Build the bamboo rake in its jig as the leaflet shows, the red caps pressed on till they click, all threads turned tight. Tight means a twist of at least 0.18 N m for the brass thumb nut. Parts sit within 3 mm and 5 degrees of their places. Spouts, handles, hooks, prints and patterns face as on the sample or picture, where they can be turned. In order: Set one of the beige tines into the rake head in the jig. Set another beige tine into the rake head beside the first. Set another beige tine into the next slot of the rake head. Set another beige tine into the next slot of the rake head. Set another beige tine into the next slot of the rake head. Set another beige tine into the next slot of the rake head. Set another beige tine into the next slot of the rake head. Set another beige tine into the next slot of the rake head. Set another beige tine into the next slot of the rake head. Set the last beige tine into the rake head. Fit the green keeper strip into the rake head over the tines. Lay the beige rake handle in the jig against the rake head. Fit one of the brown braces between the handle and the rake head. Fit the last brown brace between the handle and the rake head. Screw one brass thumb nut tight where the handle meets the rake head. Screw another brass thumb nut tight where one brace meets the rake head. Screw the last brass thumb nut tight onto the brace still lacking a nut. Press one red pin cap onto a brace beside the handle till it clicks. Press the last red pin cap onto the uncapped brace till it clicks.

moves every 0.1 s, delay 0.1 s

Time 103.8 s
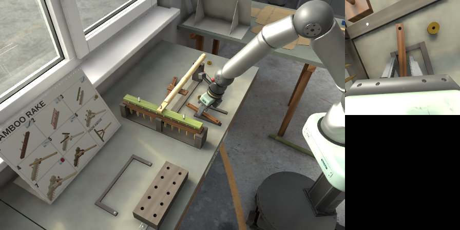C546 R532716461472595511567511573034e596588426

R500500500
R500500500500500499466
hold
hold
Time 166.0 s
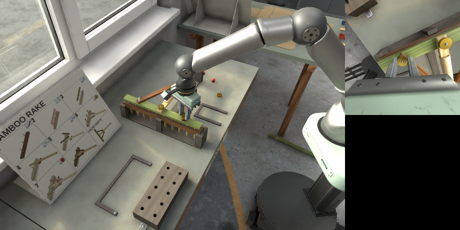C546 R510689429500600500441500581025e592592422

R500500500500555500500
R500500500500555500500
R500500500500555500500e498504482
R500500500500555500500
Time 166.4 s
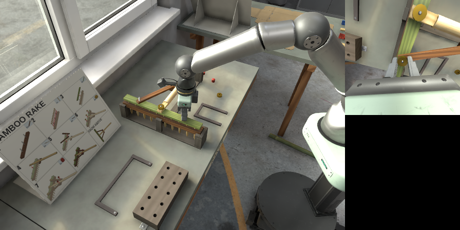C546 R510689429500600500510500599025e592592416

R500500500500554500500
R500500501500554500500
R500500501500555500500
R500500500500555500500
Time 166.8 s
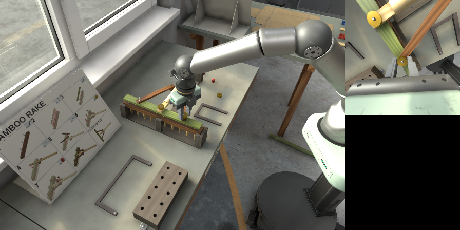C546 R510689429500600500586500551025e591594409

R500500500500555500500
R500500500500555500500
R500500500500555500500
R500500500500554499500
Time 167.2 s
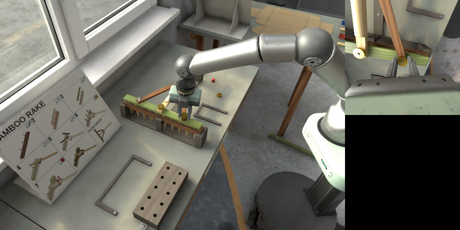C546 R510689429500600500595500469025e590596402

R500500500500554499500
R500500500500555500500
R500500500500555500500e497510482
R501500500500551500500
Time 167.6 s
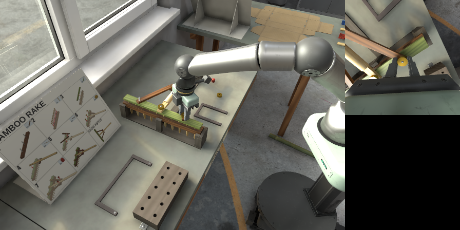C546 R510689429500600500541500409025e589600396

R500500500501531500500
R500500500500510500510
hold
hold
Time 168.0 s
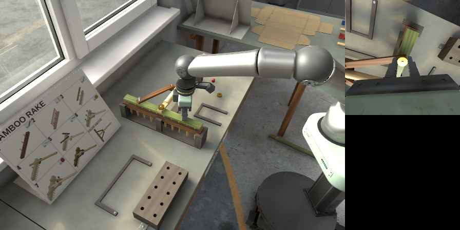C546 R510689429500600500493500400025e588602392

hold
hold
hold
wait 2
R500500500500479500500
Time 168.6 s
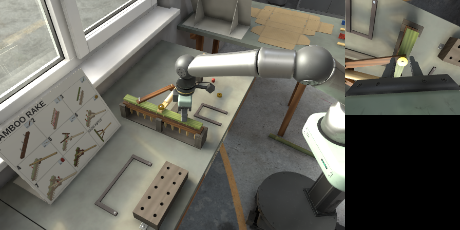C546 R510689429500600500493500400035e588602392

R500500500500457500500
R500500501500449500500
R500500500500449500500
R500500500500449500500
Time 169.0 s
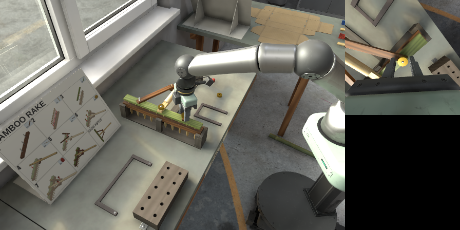C546 R510689429500600500544500410035e589600396

R500500500500448500500
R500500500500449500500
R500500500500449500500
R500500500500449500500
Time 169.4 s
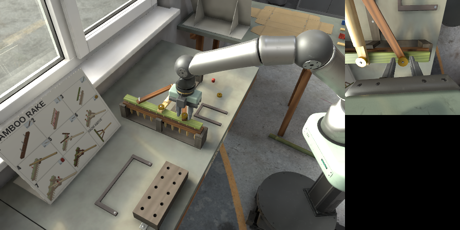C546 R510689429500600500595500467035e590596402

R500499500500449500500
R500500500500449500500
R500500500500449500500
R500500500500449500500
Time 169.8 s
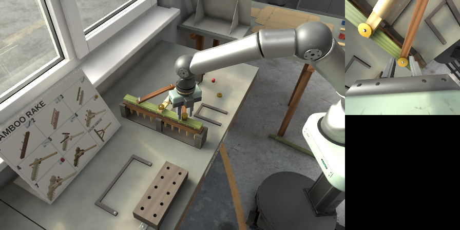C546 R510689429500600500590500544035e591594409

R500500500500449500500
R500500500500449500500
R500500500500449500500e501499510
R501500500500449500500
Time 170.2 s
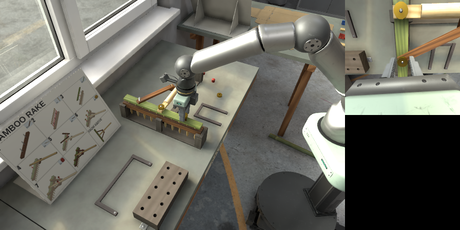C546 R510689429500600500533500595035e592593415

R500500499500449499500
R500500501500449500500
R500501500500449500500
R501499500500449500500
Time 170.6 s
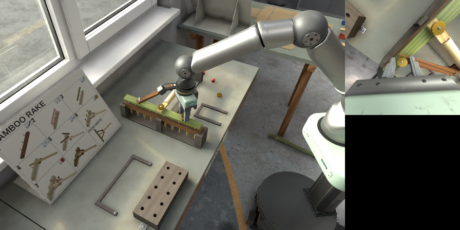C546 R510689429500600500456500590035e592592420

R500500500500449500500
R500500500500449500500
R500500500500448500500
R500500500500449500500
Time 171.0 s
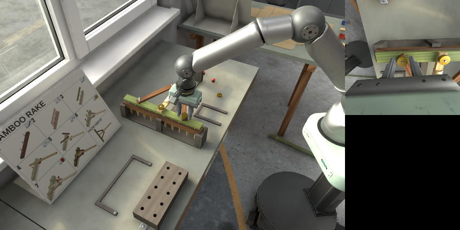C546 R510689429500600500406500533035e592592427

R500500500500449500500
R500500500500449500500
R500500500500449500500
R500500500500449500500
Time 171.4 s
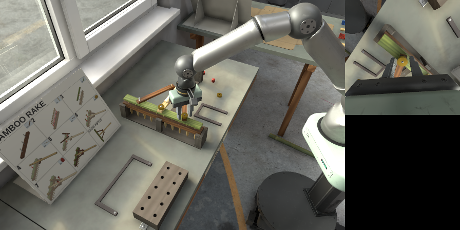C546 R510689429500600500410500456035e593593433

R500500500500453500500
R500500500500471500500
R500501500500490500500
hold
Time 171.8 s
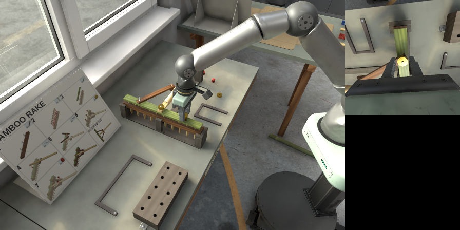C546 R510689429500600500454500411035e593594438

R500500500500500500465
hold
hold
hold
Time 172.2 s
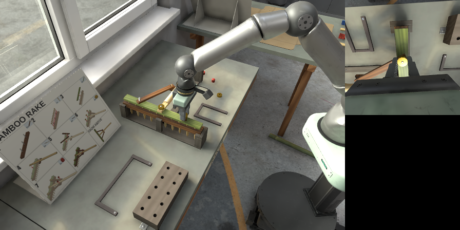C546 R510689429500600501456500410024e593594438

hold
hold
R500500500500522500500
R500500500500544500500
R500500500500551500500
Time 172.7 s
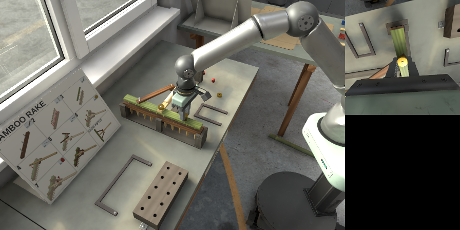C546 R510689429500600500436500423023e593594437

R500500500500551500500
R500500500500551500500
R500500500500551500500
R500500500500551500500
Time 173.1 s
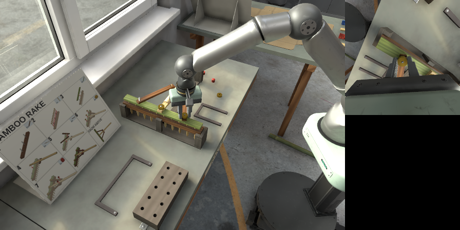C546 R510689429500600500400500490023e593593431

R500500500500551500500
R500500500500552500500
R500500500500551500500
R500500500500551500500
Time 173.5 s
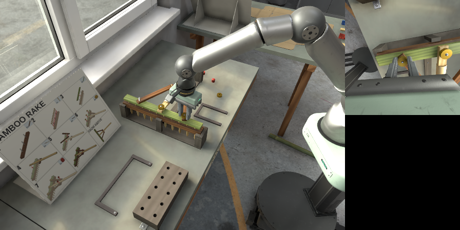C546 R510689429500600500423500564023e592592425

R500500500500551500500
R499500500500551500500e498501482
R499500500500551500500
R500500500500551500500
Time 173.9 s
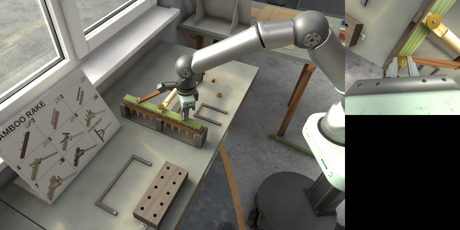C546 R510689429500600500490500600023e592592418

R500500501500551500500
R500500500500551500500
R500500500500551500500
R500500500500551500500
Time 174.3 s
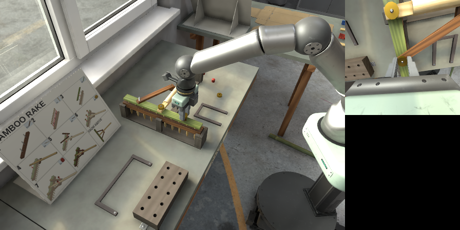C546 R510689429500600500563500577023e591593412

R500500500500552500500
R500500500500552500500
R500500500500551500500
R500500500500551500500
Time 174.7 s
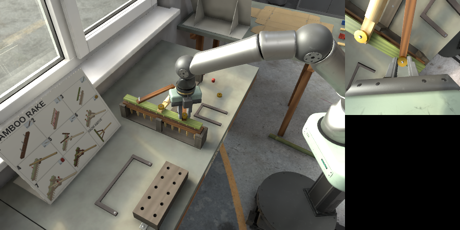C546 R510689429500600500600500509023e590595406

R500500500500551500500
R500500500500551500500
R500500500500551500500
R500500500500551500500
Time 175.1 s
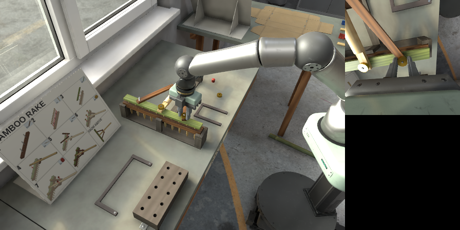C546 R510689429500600500583500444023e590597400

R500500500500552500500
R500500500500551500500e497511484
R500500500500547500500
R500500500500530500500
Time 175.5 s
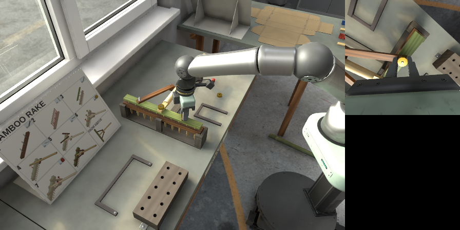C546 R510689429500600500511500401023e588601394

R501500500500511500512
hold
hold
hold
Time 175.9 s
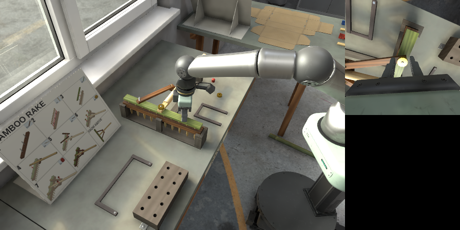C546 R510689429500600500493500400035e588603391

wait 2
R500500500500476500500
R500500500500453500500
R500499501500446500500
R500500500500446499500
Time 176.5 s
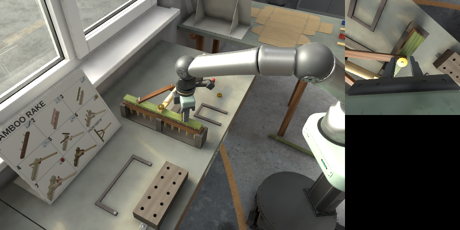C546 R510689429500600500528500404035e589601394

R500500500500445499500
R500500500500445500500
R500499500499446500500
R500500500499446500500
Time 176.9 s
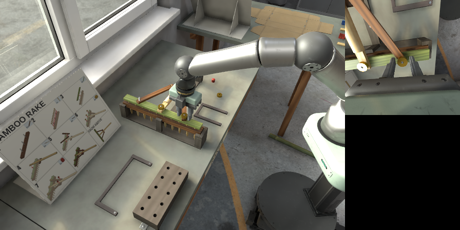C546 R510689429500600501590500456035e590597401

R499500500500445500500
R500500500500445500500
R500500500500446500500
R500500500500446500500e501497512
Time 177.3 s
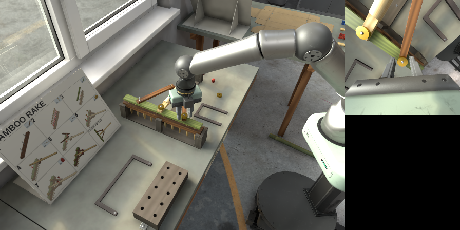C546 R510689429500600500593500538035e591594408

R500500500500445500500
R500500500500445500500
R500500500500445500500
R500500500500445500500
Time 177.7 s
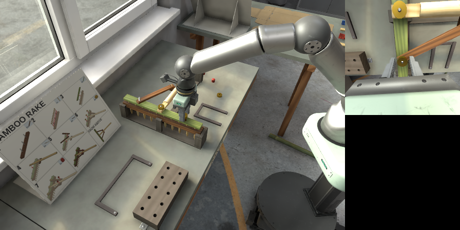C546 R510689429500600500534500594035e591593414

R500500500500446500500
R500500500500446500500
R500500500500445499500
R500500500500445499500
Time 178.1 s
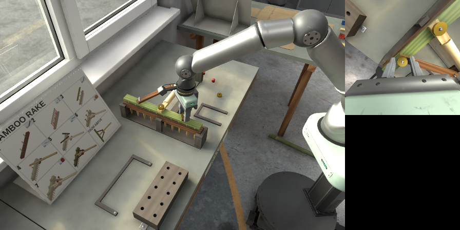C546 R510689429500600500453500588035e592592421

R500500500500446500500
R500500500500446500500
R501500500500445500500
R500500500500445500500
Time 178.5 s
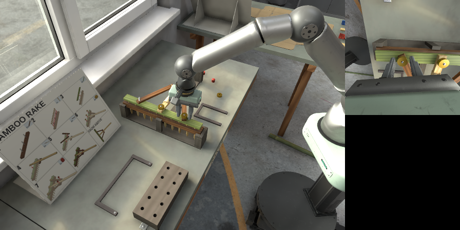C546 R510689429500600500403500524035e592593428

R500500500499445500500
R500500500499446500500
R500500500500446500500
R500500500500445500500e500503511
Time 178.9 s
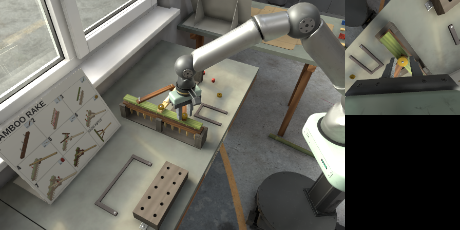C546 R510689429500600500417500444035e593593435

R500501500500445500500
R500500500500449500500
R500500500500469500500
R500500500500490500500
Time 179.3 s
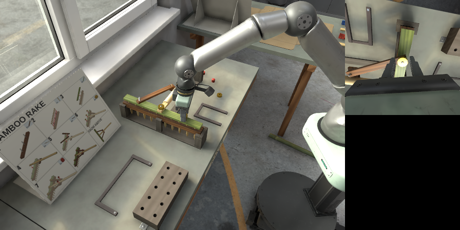C546 R510689429500600500484501401035e593595440

hold
R500500500500500500465
hold
hold
